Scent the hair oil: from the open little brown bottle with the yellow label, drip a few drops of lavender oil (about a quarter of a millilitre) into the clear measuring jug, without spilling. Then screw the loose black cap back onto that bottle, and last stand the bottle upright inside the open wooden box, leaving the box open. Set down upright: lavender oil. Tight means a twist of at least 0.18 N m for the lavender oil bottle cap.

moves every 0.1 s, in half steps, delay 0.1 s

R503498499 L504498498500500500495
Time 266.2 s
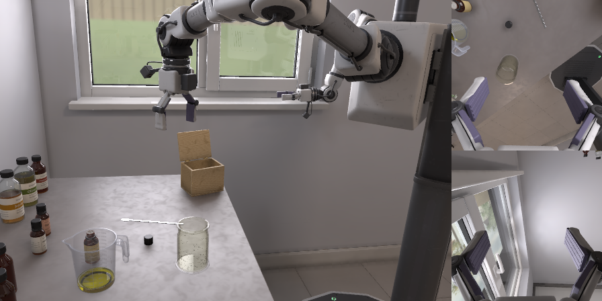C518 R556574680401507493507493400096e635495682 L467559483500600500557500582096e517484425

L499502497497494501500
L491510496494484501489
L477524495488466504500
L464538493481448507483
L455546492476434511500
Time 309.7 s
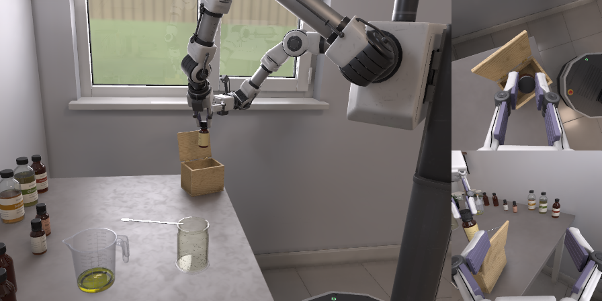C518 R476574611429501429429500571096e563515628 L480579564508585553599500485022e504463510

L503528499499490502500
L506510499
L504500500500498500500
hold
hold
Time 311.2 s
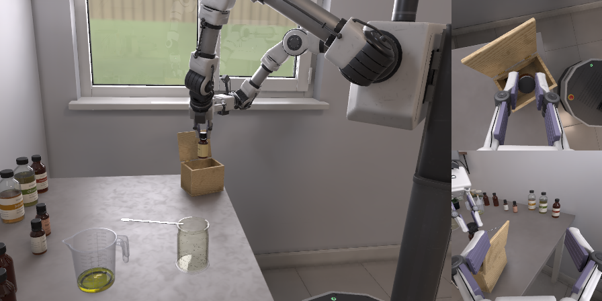C518 R476574611429501429429500571096e563514628 L480586564504585553600500494022e502468513

R503498499 L501554503502498501500
L500576504
L502594501
L502592501
L506578499
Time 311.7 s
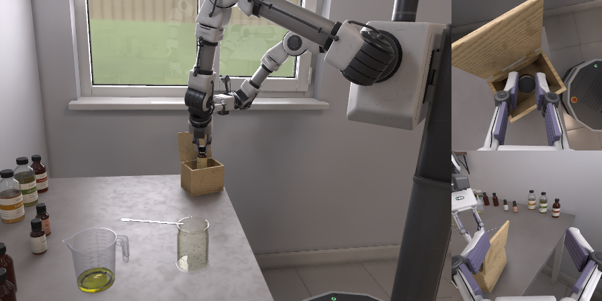C518 R476574611429501429429500571096e563514628 L479601565503585553600500494022e497480518

L506556499
L504532498
L503516499
hold
hold
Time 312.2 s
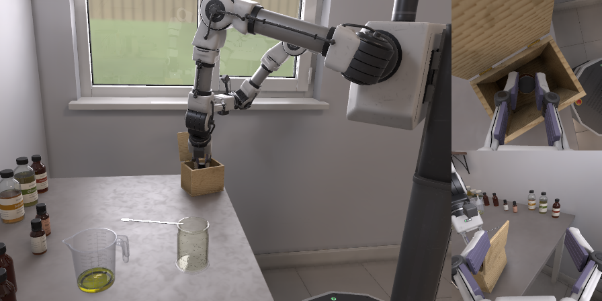C518 R476574611429501429429500571096e563514628 L479614565503585553600500494022e494491522

hold
L504502500500500500510
hold
hold
hold
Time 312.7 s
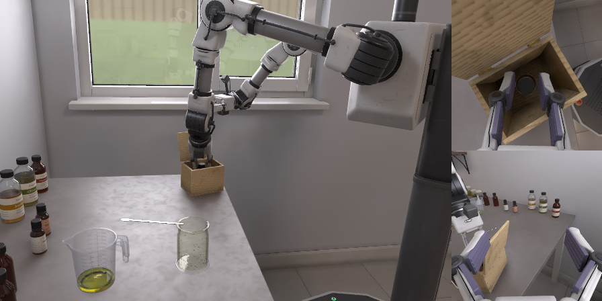C518 R476574611429501429429500571096e563514628 L479614565503585553600500494032e494492522

L506494499
L505488496
L503478492
L501462487
L500444478500500500527
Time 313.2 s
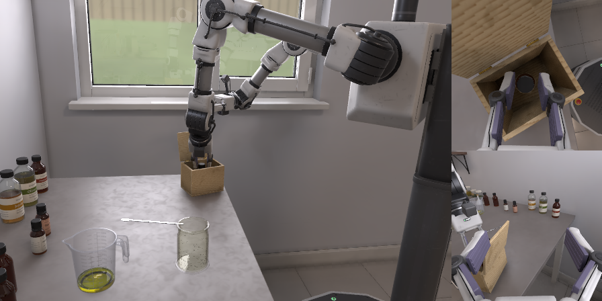C518 R476574611429501429429500571096e563514628 L479613564503585553600500494032e494490521

L502430468
L502420461500500500540
L502414456499500502531
L502416456
L501432465
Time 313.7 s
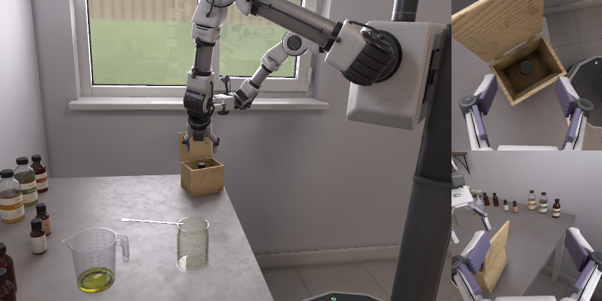C518 R476574611429501429429500571096e563514628 L479596556502584553600500495080e495475506

L502452475
L502476489
hold
hold
L504500500
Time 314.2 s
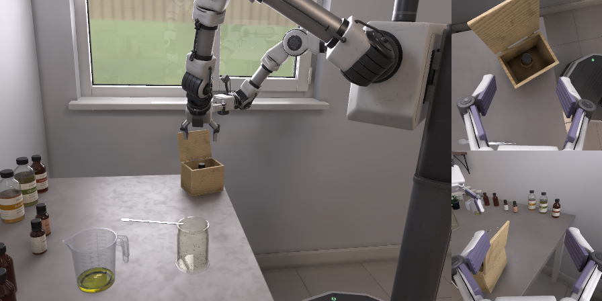C518 R476574611429501429429500571096e563514628 L478585551502585553600501495080e498468495

hold
hold
hold
L504500500
hold
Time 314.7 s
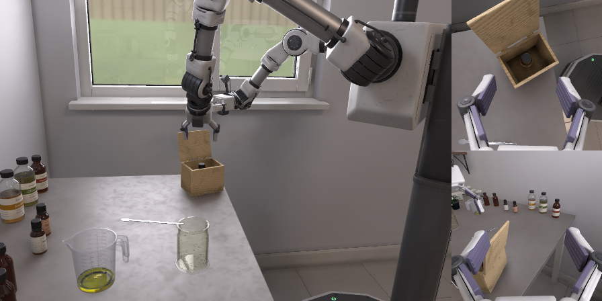C518 R476574611429501429429500571096e563514628 L478586551502585553600500495080e498468495

hold
hold
hold
hold
hold
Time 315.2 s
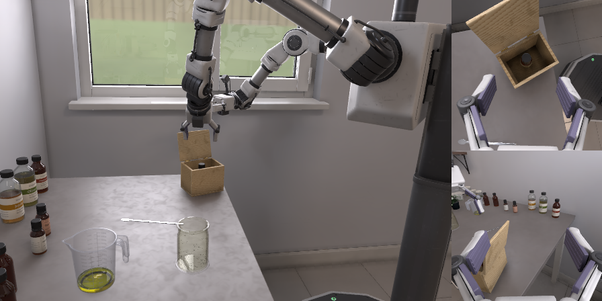C518 R476574611429501429429500571096e563514628 L478586551502585553600500495080e498468495

hold
hold
hold
hold
hold
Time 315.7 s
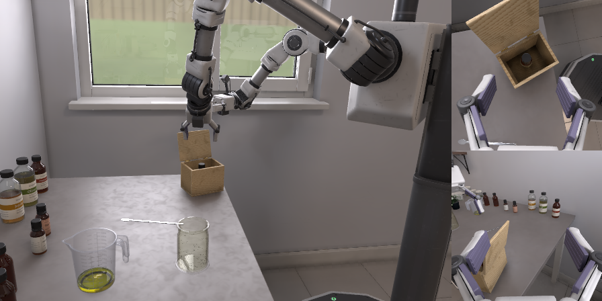C518 R476574611429501429429500571096e563514628 L478586551502585553600500495080e498468495

done
